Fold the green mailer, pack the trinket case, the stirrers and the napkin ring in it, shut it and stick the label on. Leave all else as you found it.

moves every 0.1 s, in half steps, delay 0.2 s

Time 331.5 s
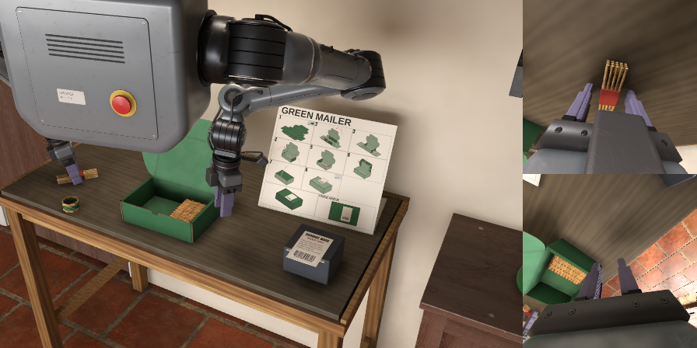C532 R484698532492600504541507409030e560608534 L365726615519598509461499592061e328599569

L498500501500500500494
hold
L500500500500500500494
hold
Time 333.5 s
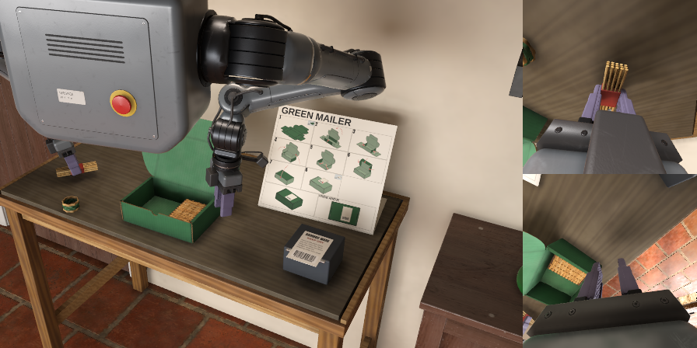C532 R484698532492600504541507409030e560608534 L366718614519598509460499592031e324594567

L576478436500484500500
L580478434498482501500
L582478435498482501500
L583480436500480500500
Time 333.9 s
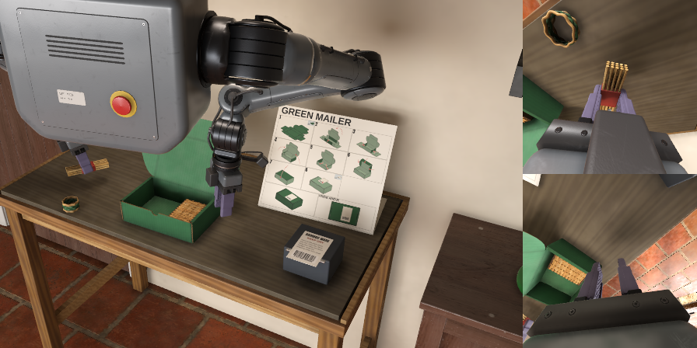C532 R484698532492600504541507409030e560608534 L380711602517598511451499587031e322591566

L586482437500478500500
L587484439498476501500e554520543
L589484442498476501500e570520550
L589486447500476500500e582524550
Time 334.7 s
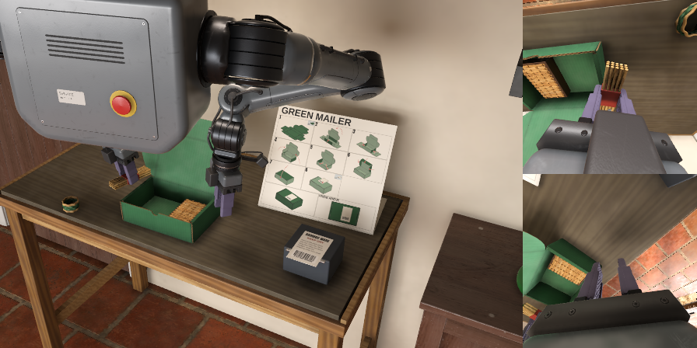C532 R484698532492600504541507409030e560608534 L419703576512598515425499566031e345600581

L569508476500472500500
L542514485500482500500
L520514495502490499500
hold
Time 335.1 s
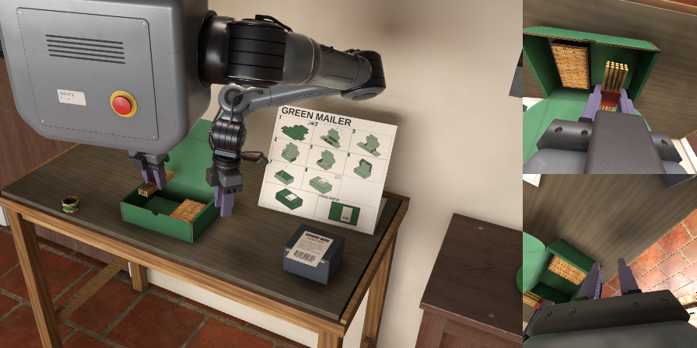C532 R484698532492600504541507409030e560608534 L438703569509598518412499547031e369608587

L500502500
hold
hold
L500506500
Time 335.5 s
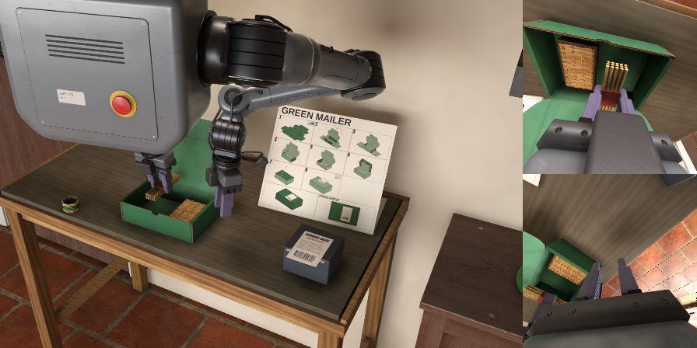C532 R484698532492600504541507409030e560608534 L440705568508598519410499543031e373610587

L500514500
L499528498
L501542497
L501552497e502520492
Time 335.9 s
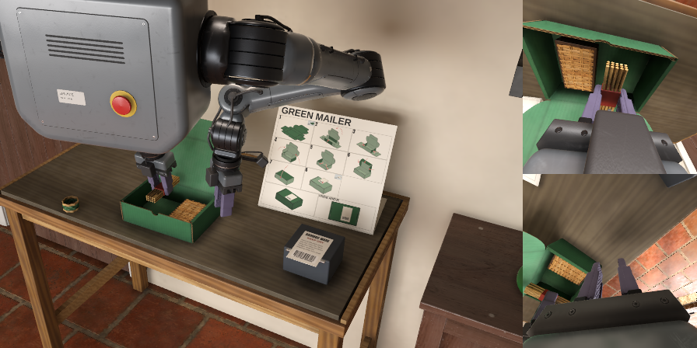C532 R484698532492600504541507409030e560608534 L440707568508598519410499543031e373611586

L500554500
L500550500
L500542500
L500532500
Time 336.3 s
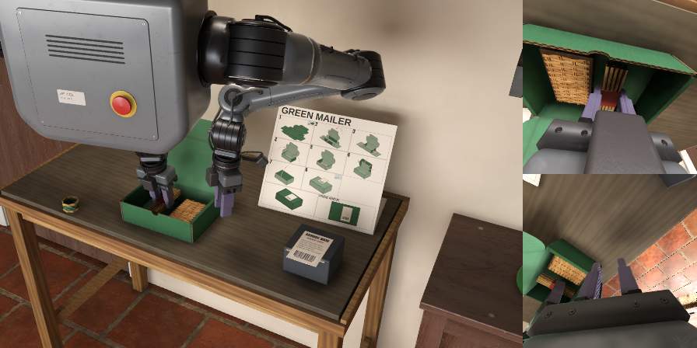C532 R484698532492600504541507409030e560608534 L440719568508598519410499543031e373616584

L500522500
L500514500
L502508499
hold
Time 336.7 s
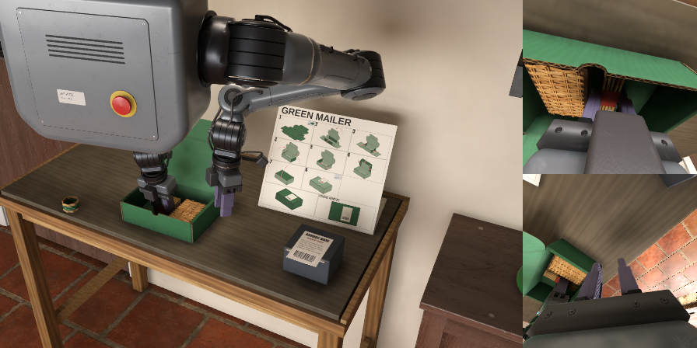C532 R484698532492600504541507409030e560608534 L440725568508598519410499543031e374619582

L500500500
hold
hold
L500500500500500500510
L500500500500500500507
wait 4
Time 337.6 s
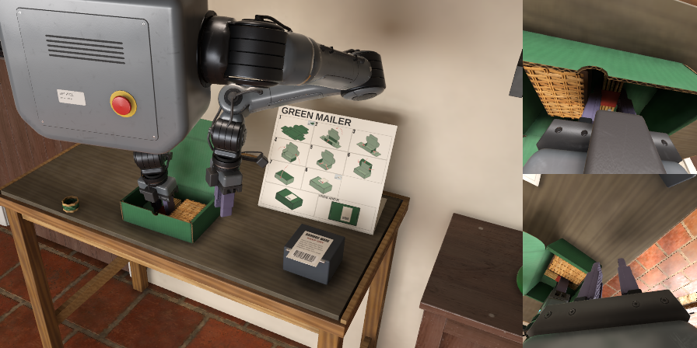C532 R484698532492600504541507409030e560608534 L441726568508598519410499543036e374620582

L500496500
L500488500
L500472500
L500454500
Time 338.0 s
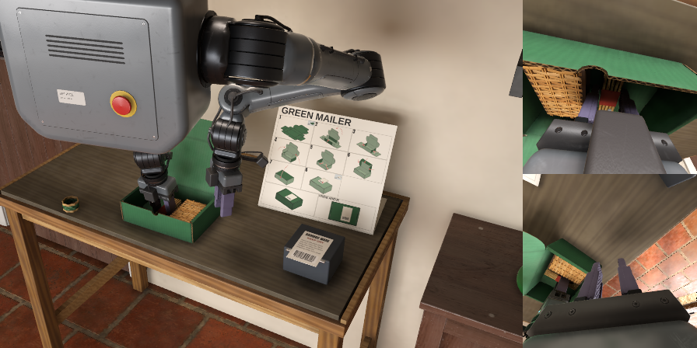C532 R484698532492600504541507409030e560608534 L441725568508598519410499543038e374620582

L497436502498498501500
L492422502497496499500
L474430503496484498500e475462512
L450452505494468497500
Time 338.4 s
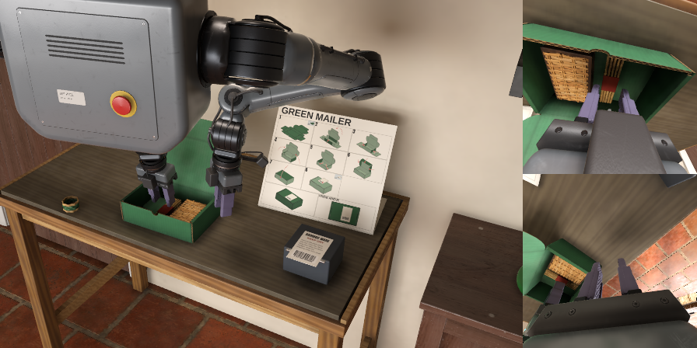C532 R484698532492600504541507409030e560608534 L440713568508598519409500542038e373616584

L429474508491454496500
L411492509488444495500
L404502509488438495500
L402504510488436495500
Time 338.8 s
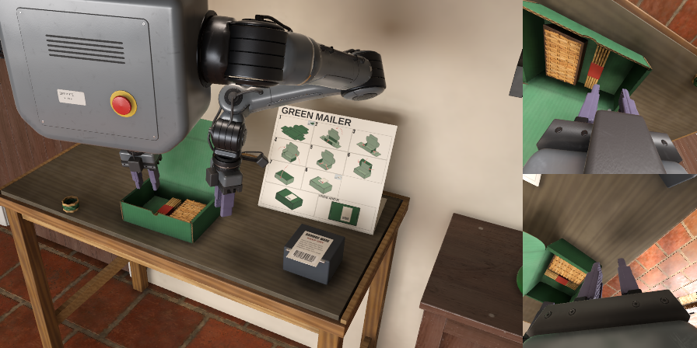C532 R484698532492600504541507409030e560608534 L428704569507599516401504516038e361609585

L403502512489436497500
L403502512489436497500
L405502511489436497500e420468449
L402502510490436499500
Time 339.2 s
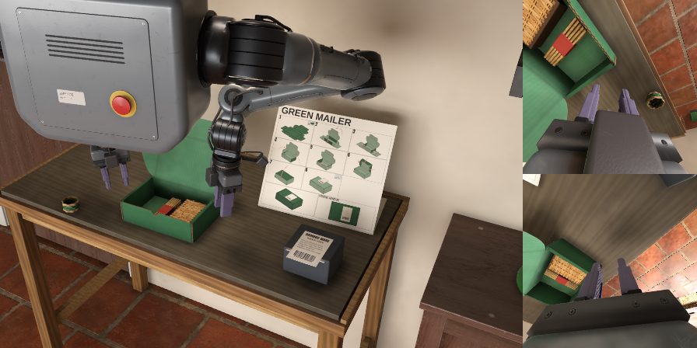C532 R484698532492600504541507409030e560608534 L406704572504599509406507467038e338605576

L403502512491436500500
L403504512490436503500
L416510511492446502500
L436520509494458501500
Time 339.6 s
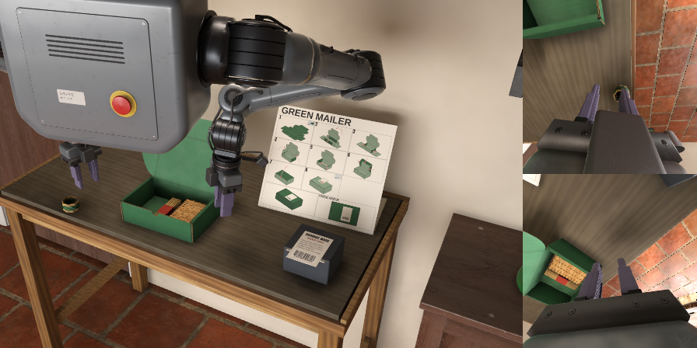C532 R484698532492600504541507409030e560608534 L385705574501600503433503426038e321599563

L461526504497474502500
L482526501498488501500
L496518500
L500508500
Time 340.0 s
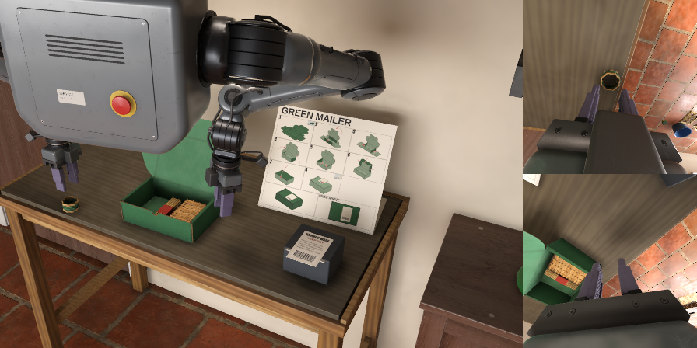C532 R484698532492600504541507409030e560608534 L372709575500600499456499410038e315596556

hold
hold
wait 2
L500502500500500500534
L500504500
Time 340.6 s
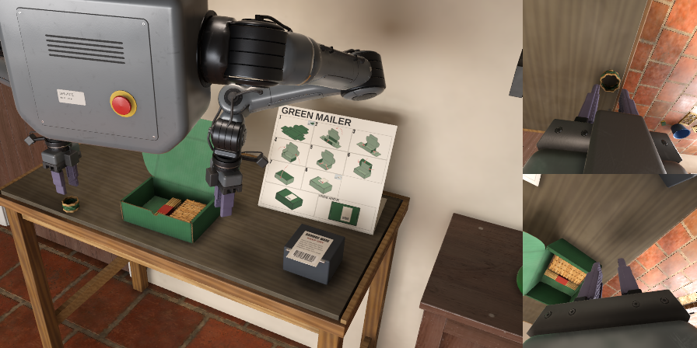C532 R484698532492600504541507409030e560608534 L372711575500600499457499410038e316597556

L500506500
L500510500
L499512498
L499512498
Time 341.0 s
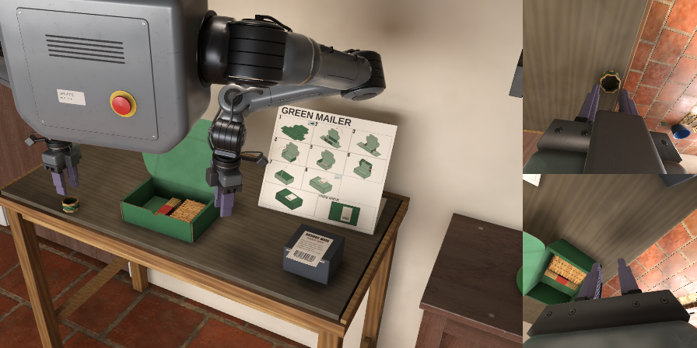C532 R484698532492600504541507409030e560608534 L372712575500600499457499410044e316597556

L498516501
L498522501
L499530498
L500536500
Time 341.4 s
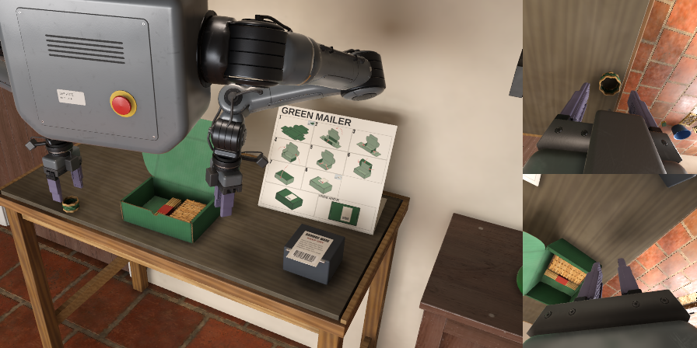C532 R484698532492600504541507409030e560608534 L372716575500600499457499410072e317599557

L501536502e514514513
L500532500
L500524500
L499516498
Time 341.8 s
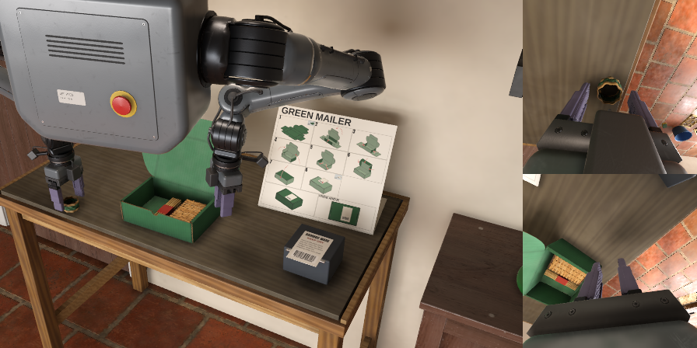C532 R484698532492600504541507409030e560608534 L372723575500600499457499410072e319602559

hold
hold
hold
L500500500500500500496
hold
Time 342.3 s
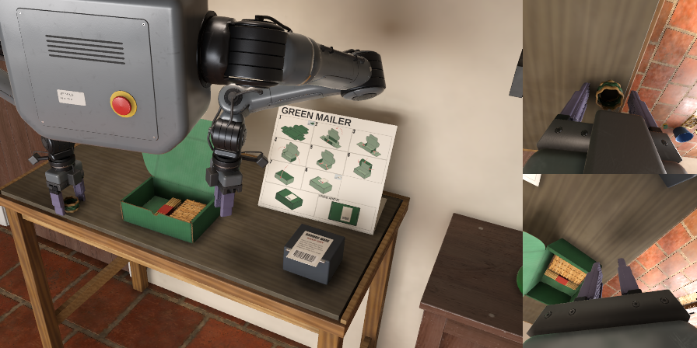C532 R484698532492600504541507409030e560608534 L372726575500600499457499410072e320604560

hold
hold
L500500500500500500496
hold
L500500500500500500496
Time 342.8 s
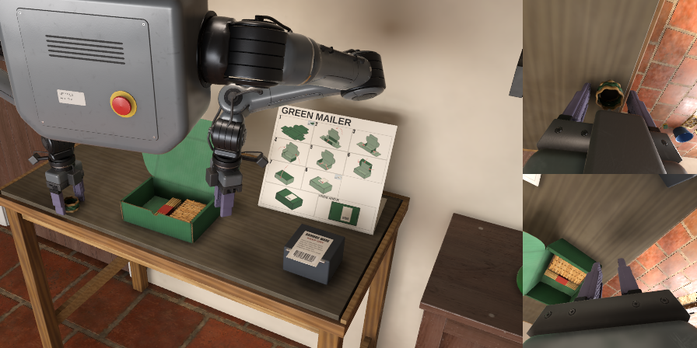C532 R484698532492600504541507409030e560608534 L372726575500600499457499410064e320604560

hold
L500500500500500500496
hold
L500500500500500500496
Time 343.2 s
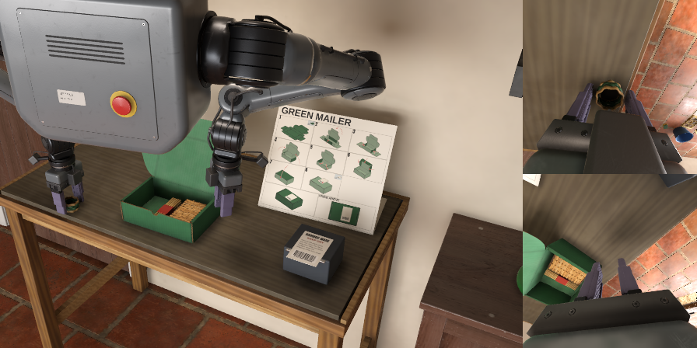C532 R484698532492600504541507409030e560608534 L372726575500600499457499410056e320604560

hold
L500500500500500500496
hold
L500500500500500500496
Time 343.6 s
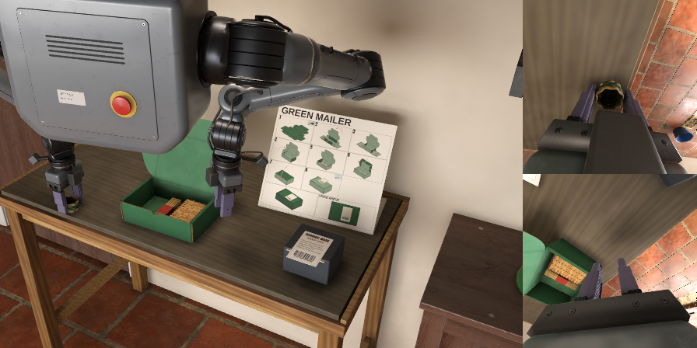C532 R484698532492600504541507409030e560608534 L372726575500600499457499410048e320604560

hold
L500500500500500500496
hold
L500494500
L500486500
L503472501
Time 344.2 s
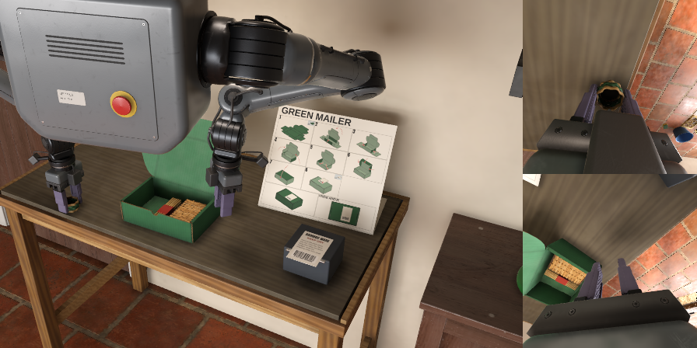C532 R484698532492600504541507409030e560608534 L372726575500600499457499410046e320604560

L504456500
L519448496
L541450495
L565458493
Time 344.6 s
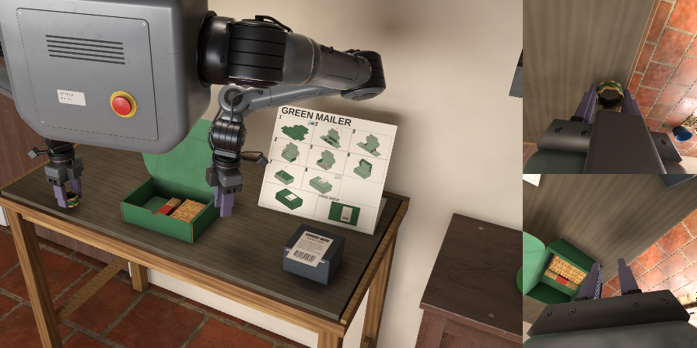C532 R484698532492600504541507409030e560608534 L373720575500600499457499410046e318601558

L586466493
L595470492e561520555
L596472494e570516559
L594472495
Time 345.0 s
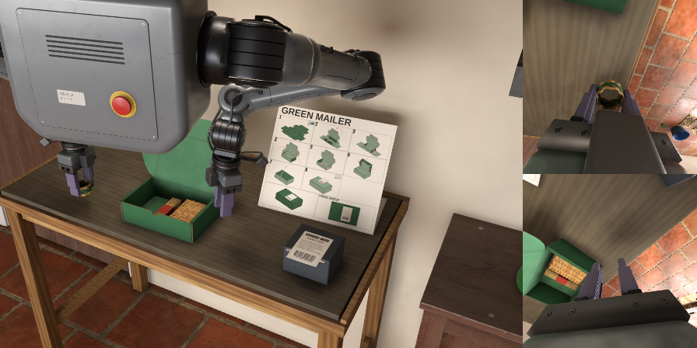C532 R484698532492600504541507409030e560608534 L386710573500600499457499410046e323602564

L597476496
L598480495
L598484495e598506550
L588490496e597494546
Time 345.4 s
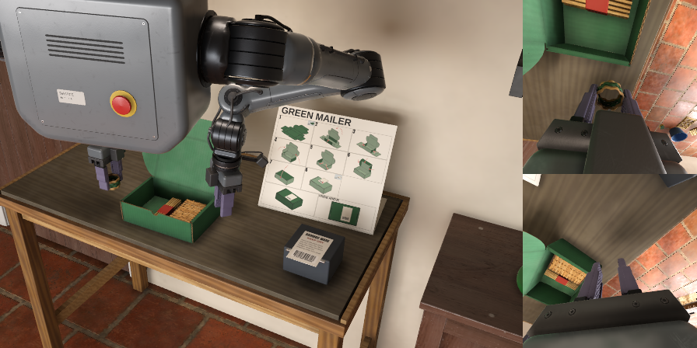C532 R484698532492600504541507409030e560608534 L407704572500600499457499410046e339606576

L572502498e581500530
L551510496
L526514497
L506512499
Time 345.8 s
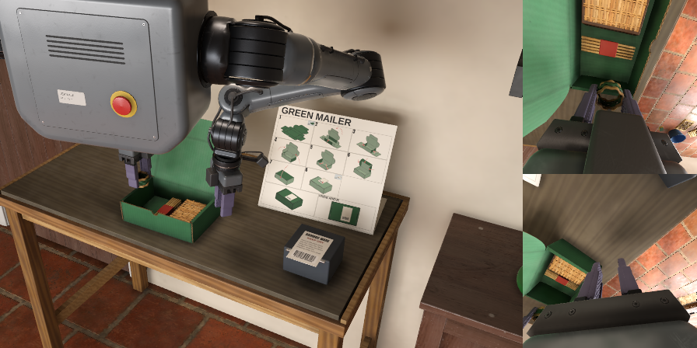C532 R484698532492600504541507409030e560608534 L426702572500600499457499410046e359607585

hold
hold
hold
L500506500
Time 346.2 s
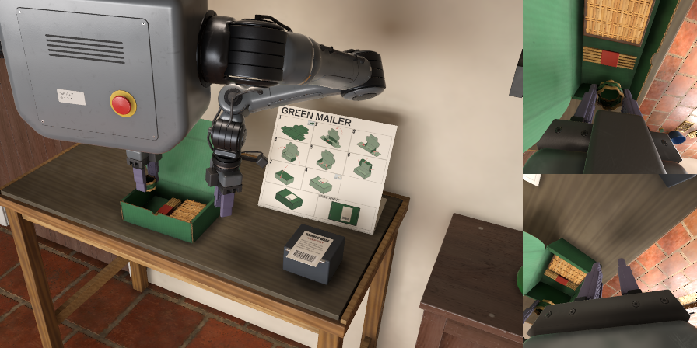C532 R484698532492600504541507409030e560608534 L430705571500600499457499410046e363609585

L501514502
L500528500
L500542500
L500552500
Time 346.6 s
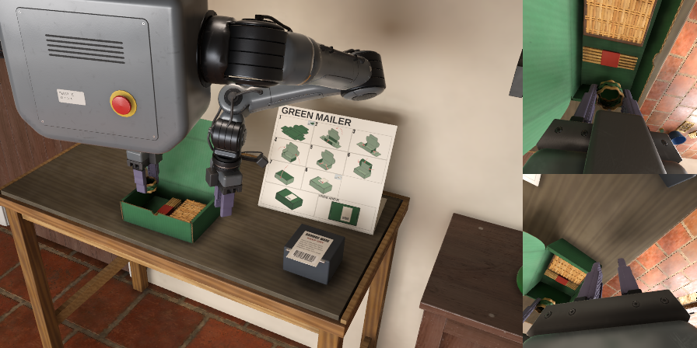C532 R484698532492600504541507409030e560608534 L430707571500600499457499410046e363609585

L500554500
L500550500
L500542500
L500532500
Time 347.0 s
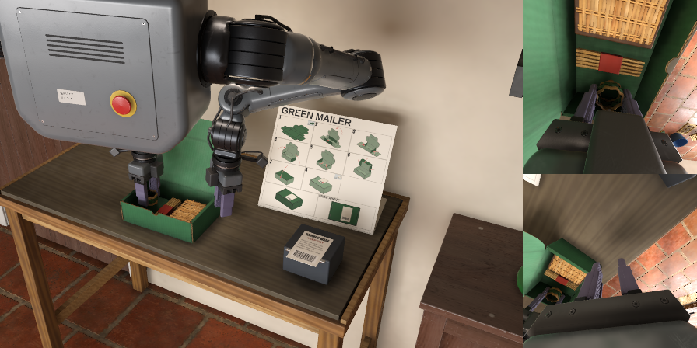C532 R484698532492600504541507409030e560608534 L429718571500600499457499410046e364615583

L500522500
L500514500
L500508500
hold
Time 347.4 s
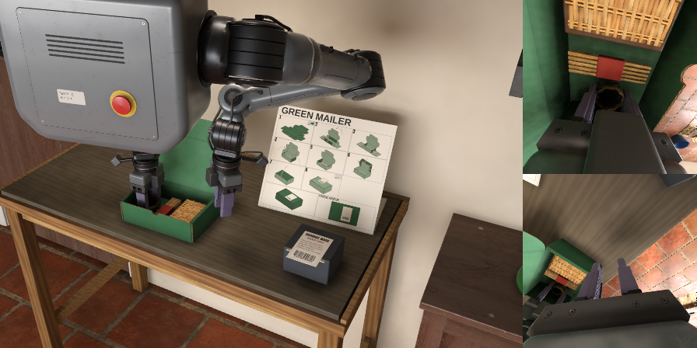C532 R484698532492600504541507409030e560608534 L430725571500600499457499410046e365619581

hold
L500500500500500500513
hold
hold
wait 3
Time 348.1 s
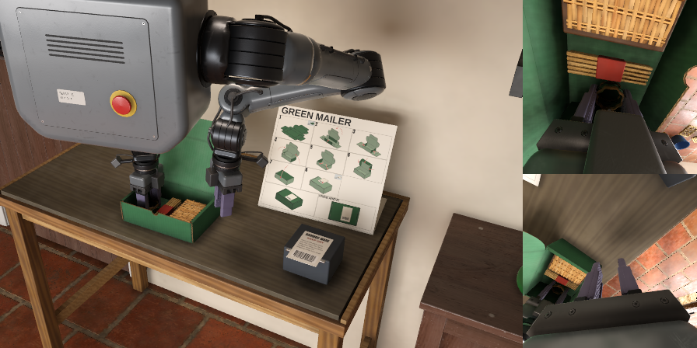C532 R484698532492600504541507409030e560608534 L430725571500600499457499410048e365619581

hold
L500492500
L500480500
L501458502e498476513
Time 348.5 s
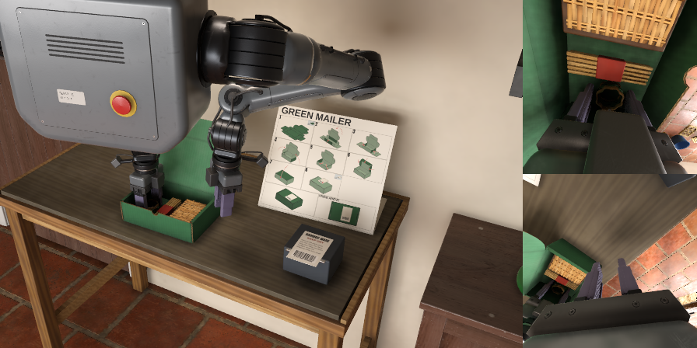C532 R484698532492600504541507409030e560608534 L430725571500600499457499410059e365619581

L500438500
L498422501
L500416500
L500432500
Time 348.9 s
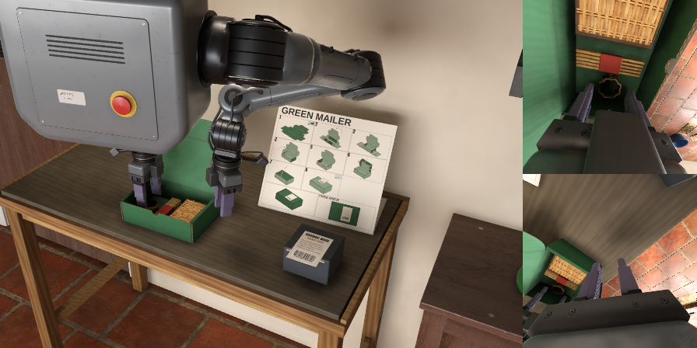C532 R484698532492600504541507409030e560608534 L430714571500600499457499410059e364614583

L500454500501500502500e504464516
L500478500e509476511
Le505492504
hold
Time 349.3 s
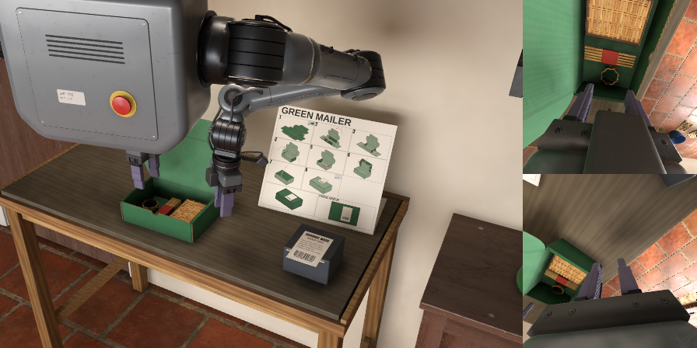C532 R484698532492600504541507409030e560608534 L430701571500600500457500410059e363606586

hold
B499501499
B494505496
B485514489
B475524481
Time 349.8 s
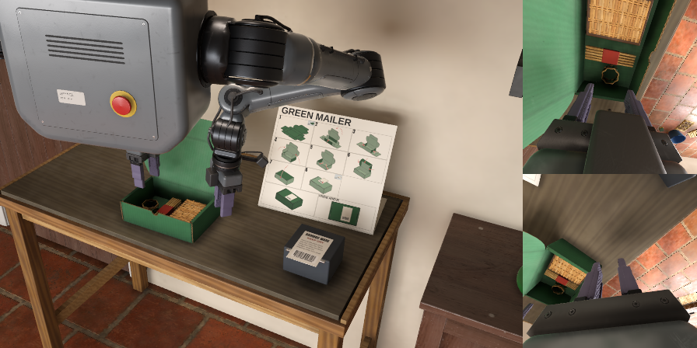C532 R484698532492600504541507409030e560608534 L430701571500600500457500410059e363605587

B466532474
B460538469
B458541467
B458540467
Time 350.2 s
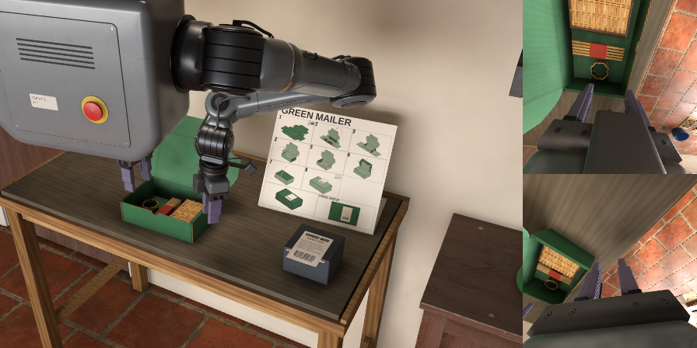C532 R475698523492600504536507407030e551608520 L423701565500600500452499412059e357605583

B461537470
B466532474
L503500501 B474525480
B484515488
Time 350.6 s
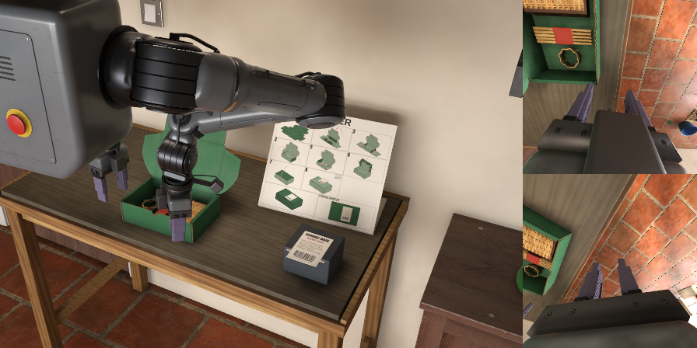C532 R456698506492600505527507404030e532608496 L409701553499600500444499417059e346605578

hold
hold
hold
hold
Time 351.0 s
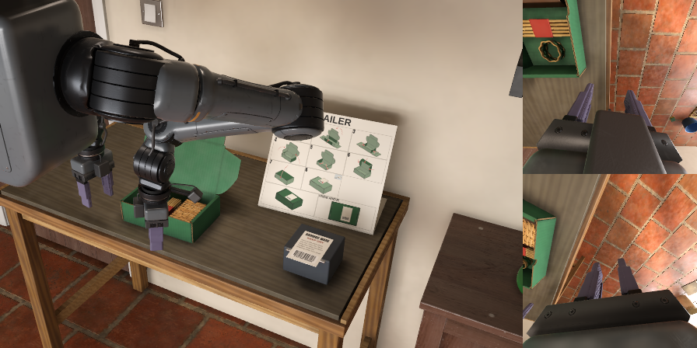C532 R447698499493600505523507403030e523608486 L402701548499600500440499420059e340606576

hold
hold
R502500503500498500510 L501498502500502500496
R507496512500492500500 L504494511500510500500
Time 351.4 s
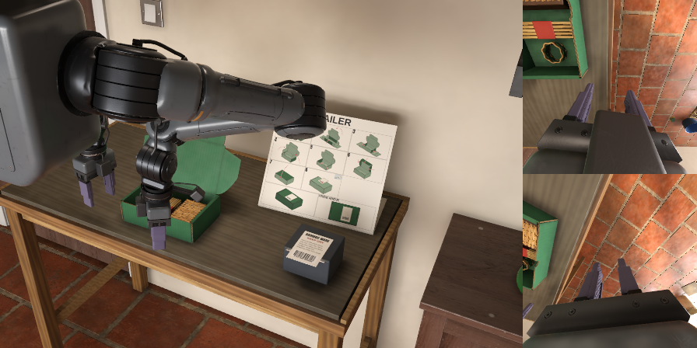C532 R449698500493600505523507403030e524608486 L403701548499600500440499420059e341606576

R518492527500482500500 L508488526500520500500
R531486551502466499500 L516478548497538499500
R543480572502452499500 L523468568496554498500
R550476584502442499500 L526462577496562498496
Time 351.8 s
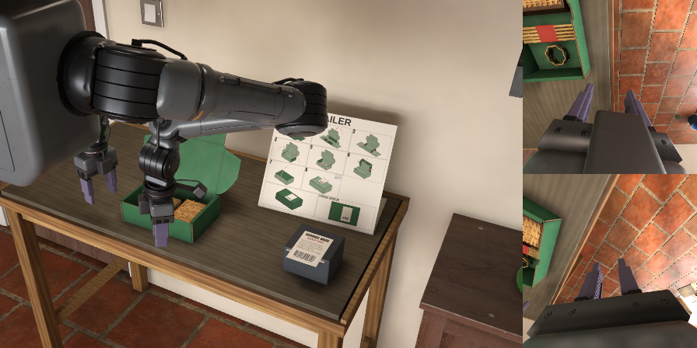C532 R450697503493600505530507405030e525606486 L404700551499600500434499425059e341604577

R552474588500438500500 L526462577496564498500
R552474583500436500500e504450516 L526466573496566498496
R549472582503434501500 L524468569496568498500
R547474582504432502500 L522472566498568497496e525460507
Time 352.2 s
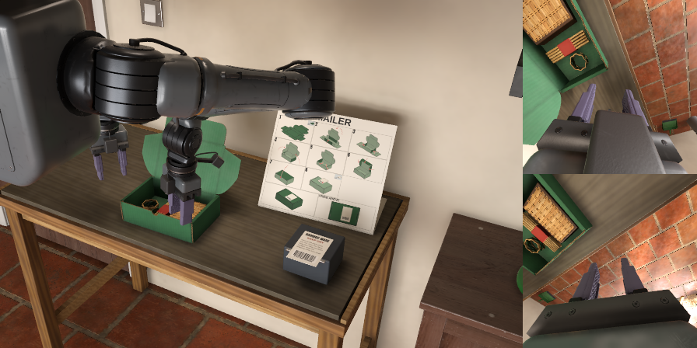C532 R461692520492600502565507425040e527597487 L409692567500600496408499461051e342596579

R545476578504432502500 L519474561497566495500
R543476575504432502500 L518476556497566495500
R541476571504434502500 L515480551497568495500
R541478571504434502500 L517482546497568495500
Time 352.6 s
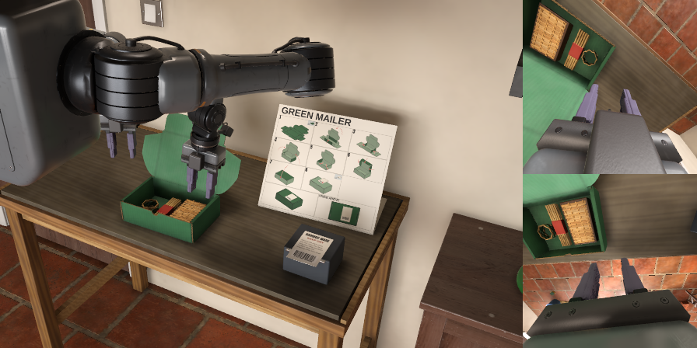C532 R471686538490599499594509467040e526588491 L414686581501600494401501511043e346587580

R541480571504432502500 L515484542499566494500
R539482568505432504500 L515486538498566492497
R537484562505434504500 L512488533496566493500
R535486558505434504500 L514490529498568492500
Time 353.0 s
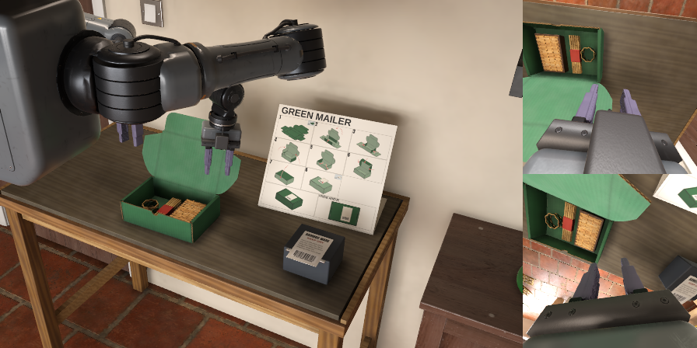C532 R480681554488599496598512517040e521582499 L417682592501600491419506558043e352582581

R531490554506434506500 L513490527498568492500
R528492549506434506500 L510492526498566492500
R524494542506436506500 L512492525498566492500
R519496533505446504500 L511494524497566490500e530480497
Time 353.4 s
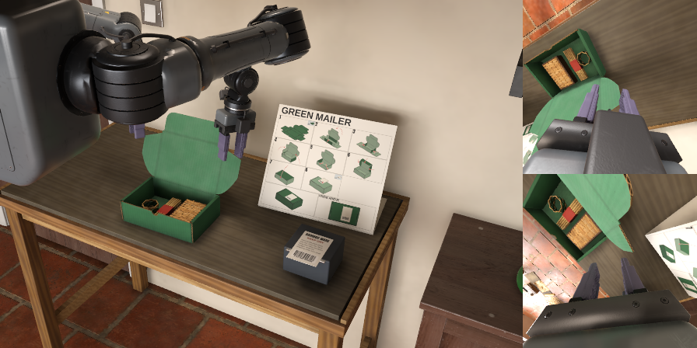C532 R488678567487599493577514562040e514578507 L420679599501599488458511590040e358579580

R513498523504462502500 L513496523499566489500
R507500512504480502500 L510496522499564489500
R504500502501492502500 L511496519497558490500
L508496514499544494500
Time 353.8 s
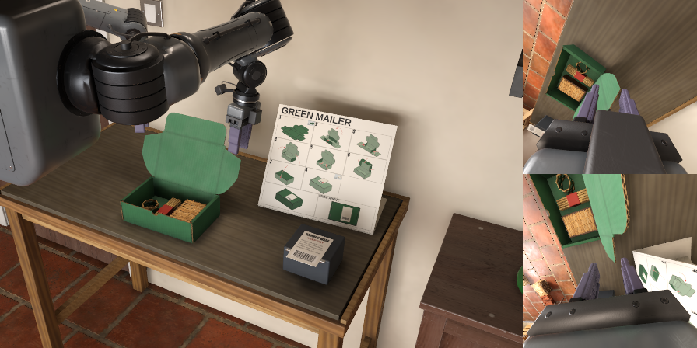C532 R492677575486599491546514588040e506576513 L422678604502599486508514599040e365575579

R498500501 L505498509500528496500
hold
hold
L500500500500500500500
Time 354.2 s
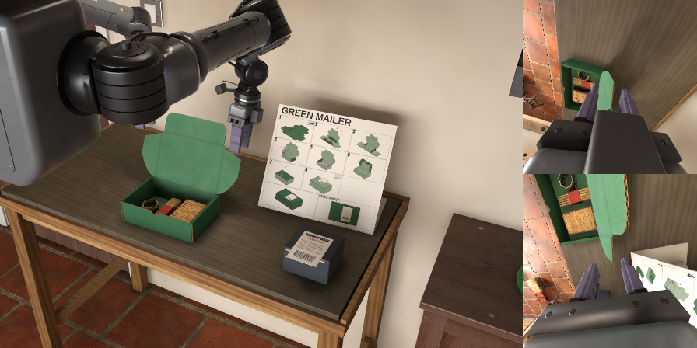C532 R493677575486599491542514589040e505576513 L424677607502599484541514590040e370573577

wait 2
R500502500 L502502499
R500504500 L503506501
R500508500 L503510501
R500514500 L500512500
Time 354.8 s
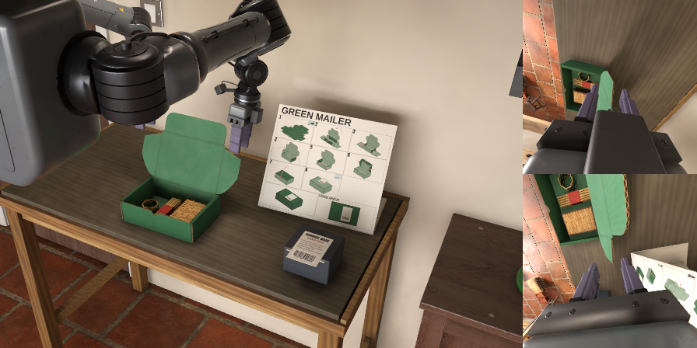C532 R492677575486599491542514589040e505576513 L424677608502599484542514589040e370573577

R499518498 L500518500
R497522499 L502522499500502500500
R497526499 L501526495
R495530496 L498530492
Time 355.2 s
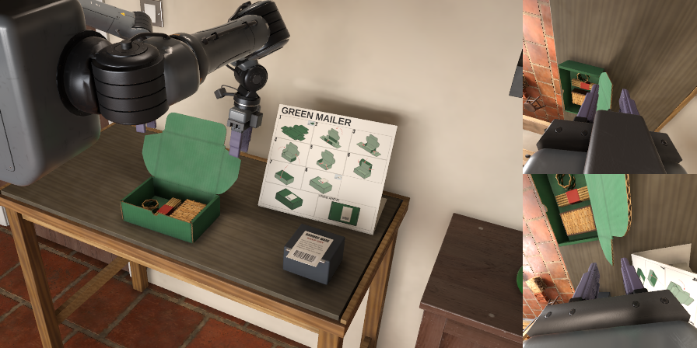C532 R492681575486599491542514589040e505578514 L425681608502599483543514589040e371575577

R492524486 L495526487
R489514481 L494514481
R487502477 L490500474
R485494474 L487492473
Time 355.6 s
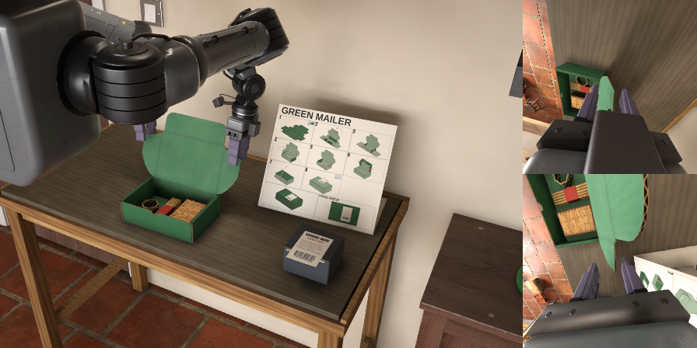C532 R491686573486599491542514589040e505581514 L424686605501599483543514589040e371579577

R490492478 L490492478
R494494485 L494496485
R496496493 L496498493
hold
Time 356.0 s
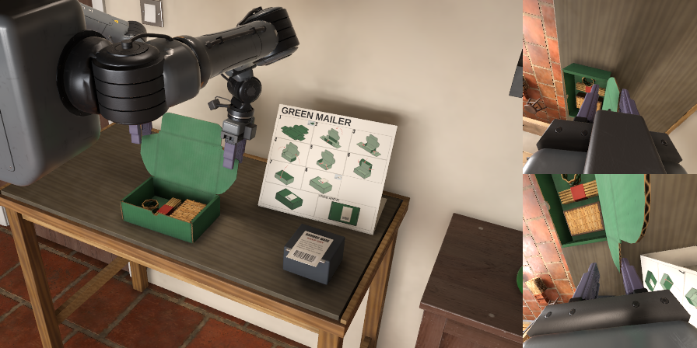C532 R488685568486599491542514589040e509580510 L422685600502599484543514589040e366577578

hold
hold
R500500500500500500496 L500500500500500500496
hold
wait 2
